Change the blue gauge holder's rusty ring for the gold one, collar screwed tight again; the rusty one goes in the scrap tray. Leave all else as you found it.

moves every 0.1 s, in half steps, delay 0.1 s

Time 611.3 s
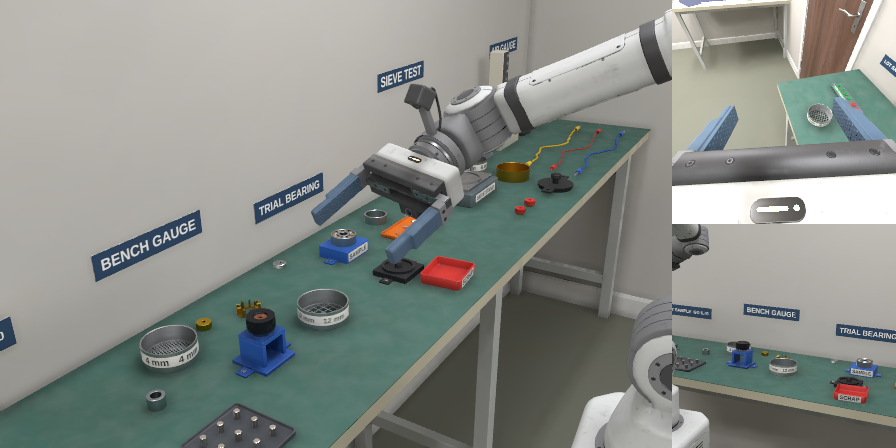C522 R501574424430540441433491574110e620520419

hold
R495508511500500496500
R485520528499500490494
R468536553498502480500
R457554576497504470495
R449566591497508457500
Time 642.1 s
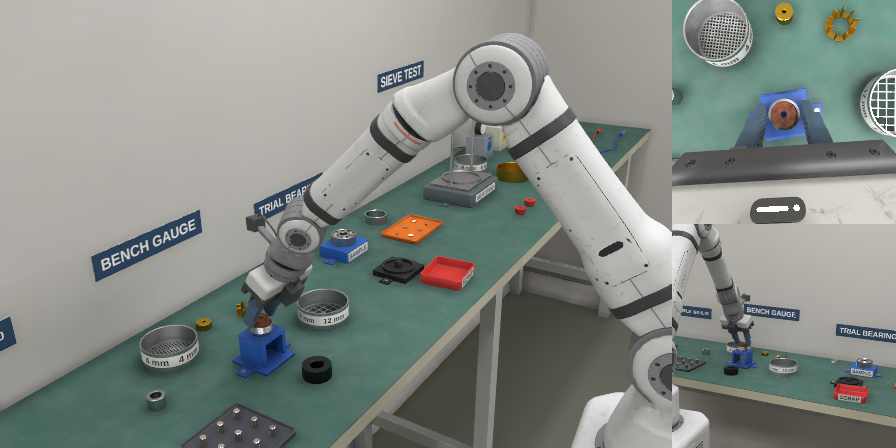C522 R460647508460586532562500578035e548537456

hold
hold
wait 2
R502478500
R502454500
R506424503
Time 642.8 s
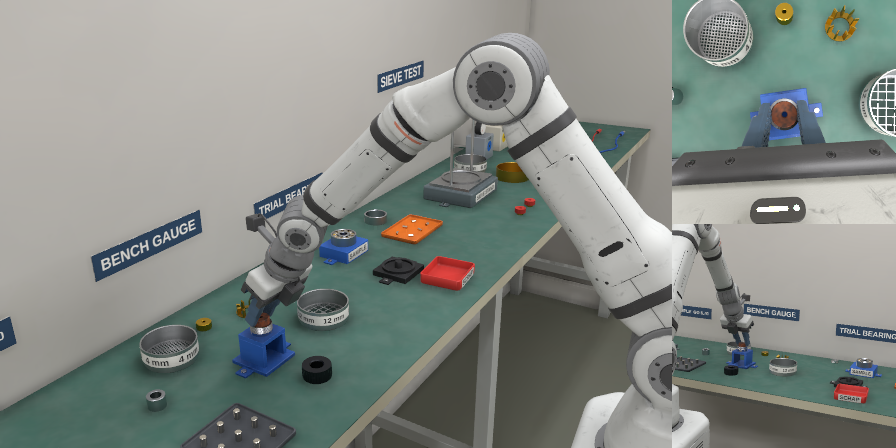C522 R460646508460586532562500578029e549537456

R515416512500502500500
R542444535500510500500
R568482560500516500500
R582508574500520498500
R584514574500520498500
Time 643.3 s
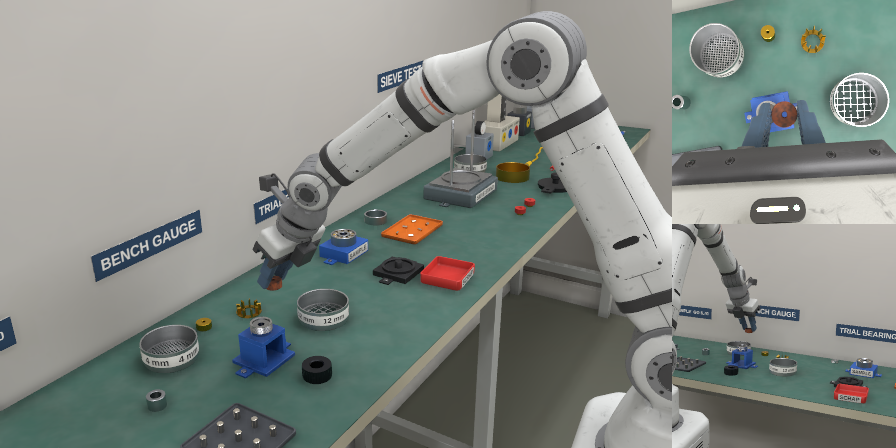C522 R468631515462586534567500574029e559531454

R587516570500520498500
R586516572500520500500
R586514572498520500500
R585514570498522498500
R585514570500522498500
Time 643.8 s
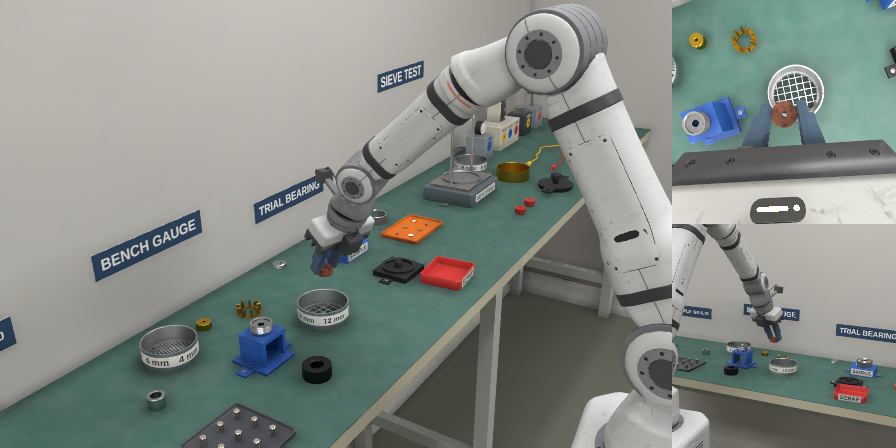C522 R491635534469587539579500561029e566530460

R587516568500522498500
R587516570500520500500
R587516568500520500500
R587516568500522498500
R587514568498522498500
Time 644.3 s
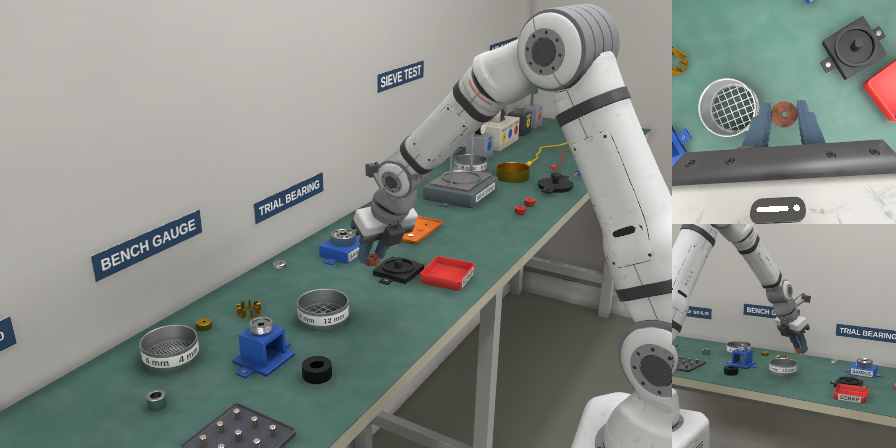C522 R513640552477587544589500545029e571531468

R587514568498522500500
R589514569500520500500
R589516567500520498500
R587518564500520498500
R582528562500518500500
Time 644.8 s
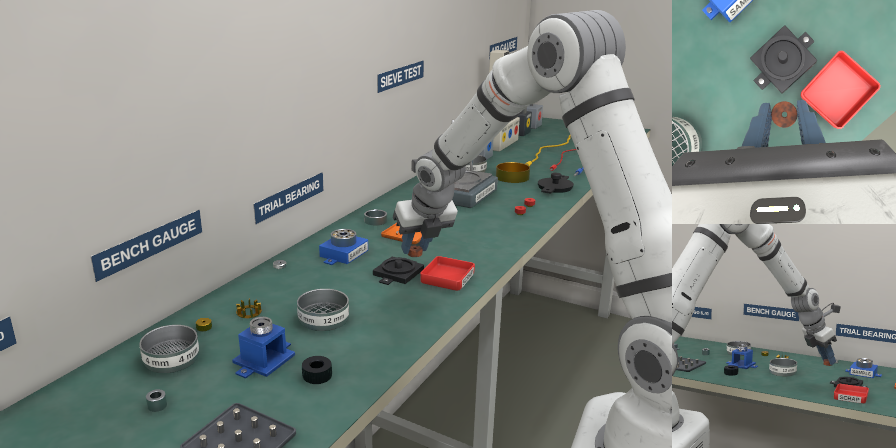C522 R537644569487588546596500528029e577534477

R572540555500516500500
R546546535500512500500
R522544517
R507526505
R502510500
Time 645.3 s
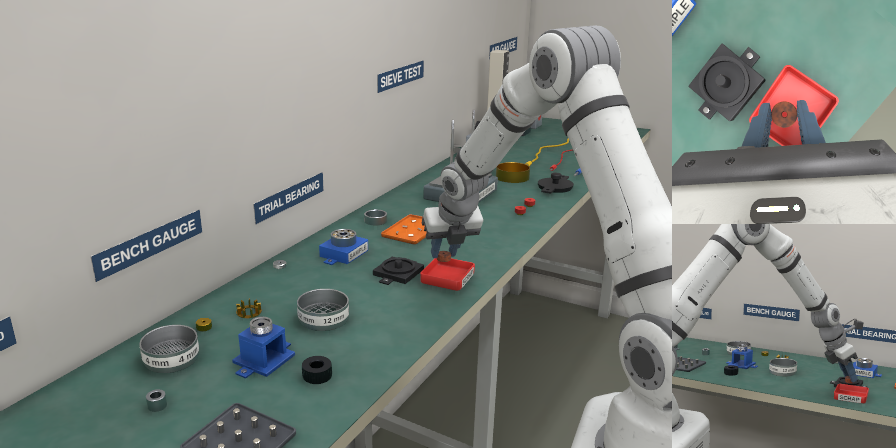C522 R552654581492588547599500516029e580540488

hold
hold
R500498500
hold
R507504505
R519514512
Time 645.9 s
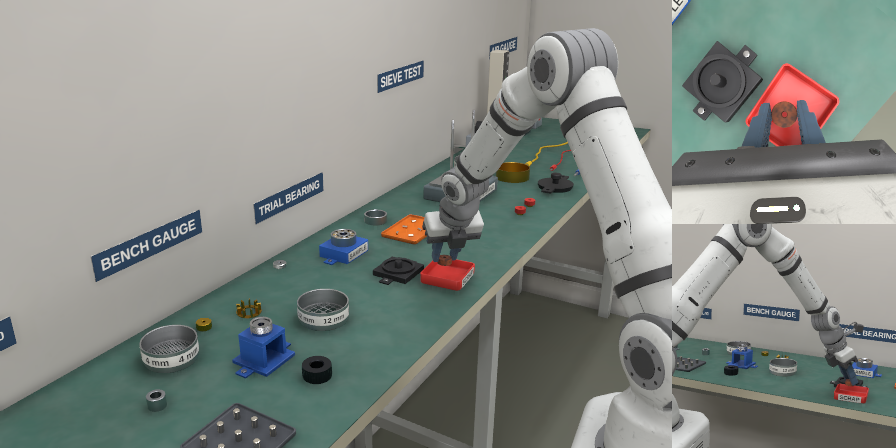C522 R552655581492588547599500516029e580540488

R523526513
R513534508
R504534502
R500524500
R500514498
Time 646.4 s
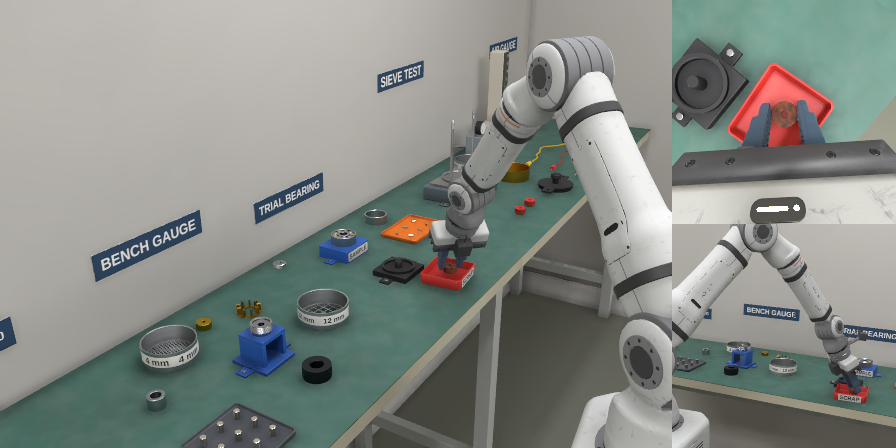C522 R555662583492588547599500516029e581544493

hold
hold
R500500500500500500512
hold
hold
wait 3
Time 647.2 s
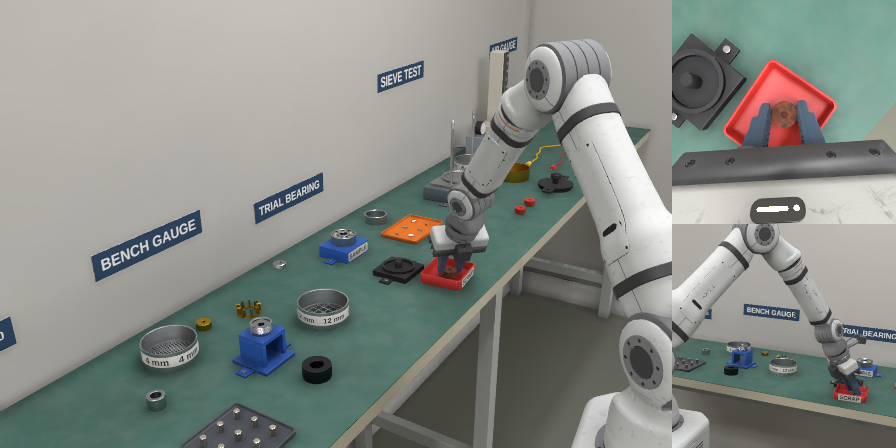C522 R555664583492588547599500516029e580545494

hold
hold
hold
hold
R500476500
R498452500
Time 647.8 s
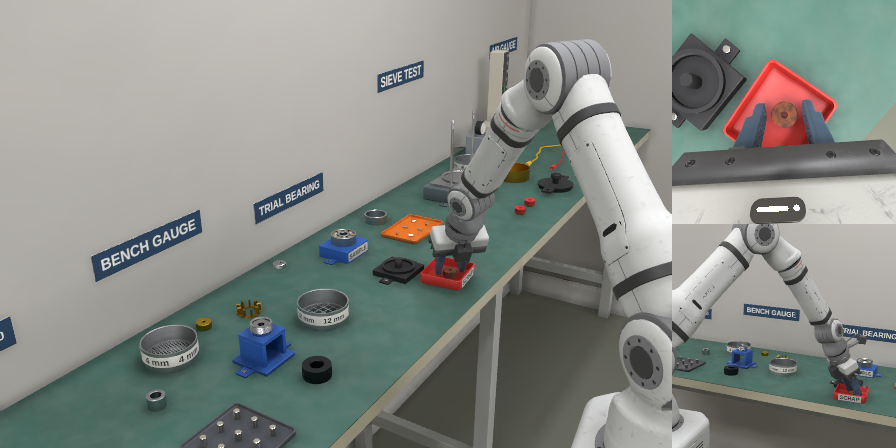C522 R555664583492588547599500516041e580545494

R487426494500498500500
R467418488500494500500
R436436477502488500500
R411466468502484500503
R398492462500480500500
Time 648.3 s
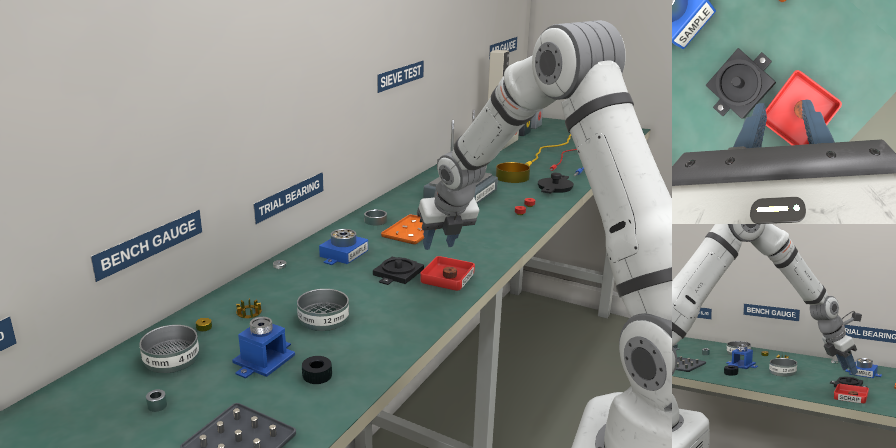C522 R546647579489587548598500522041e580537484

R394498462500480500504
R394500462502480500500
R394500462502480500500
R394502462502482502500
R394500460502482502503
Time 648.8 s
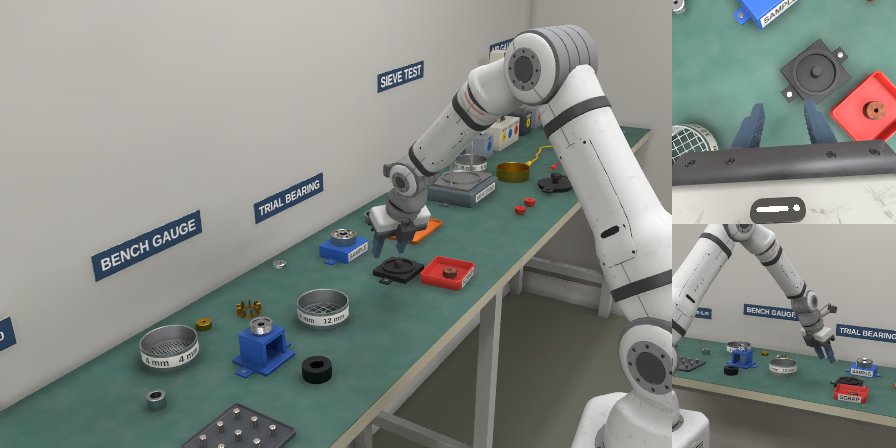C522 R521646571482587546593499537045e570538480

R394500460502482502500
R396500462502482502500
R396502462502482502500
R394500462502482502500
R394500460502482502500
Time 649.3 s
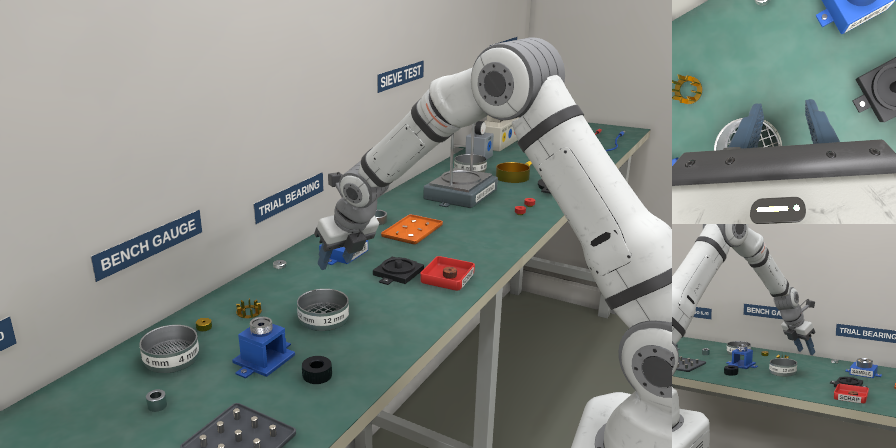C522 R491647560473586544585500553048e559542477

R396500460502484502504
R396500460502484502500
R394500462502484502505
R394500462500484500500
R396500462500486502500
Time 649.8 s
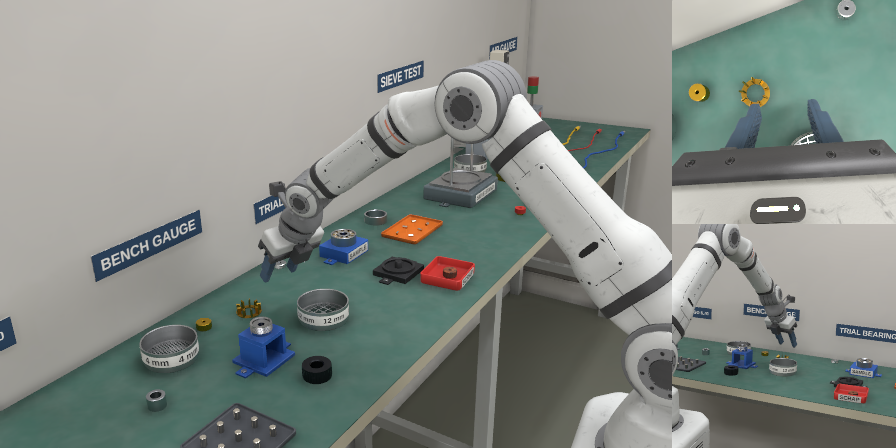C522 R463647549466585541576499565053e546548475

R396500460502486502500
R396500460502486502500
R398508462502486502503
R407520465500488502500
R436532477500492502500
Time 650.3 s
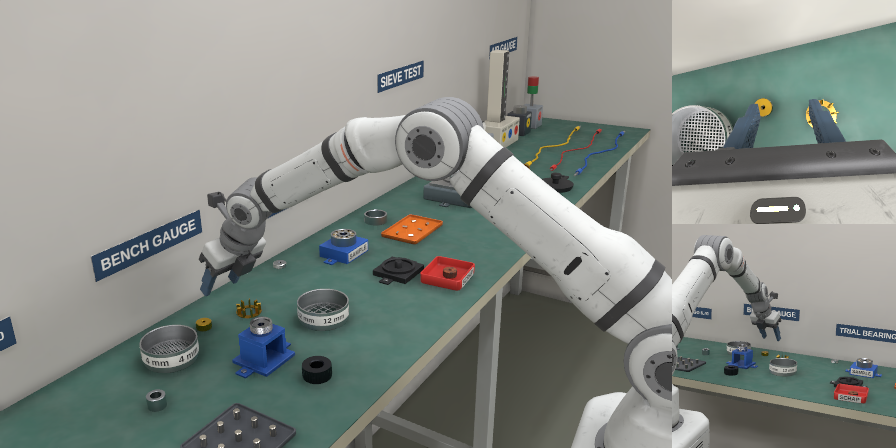C522 R436648539461584537568499574056e533560473

R465534488
R489522495
R498508498
hold
hold
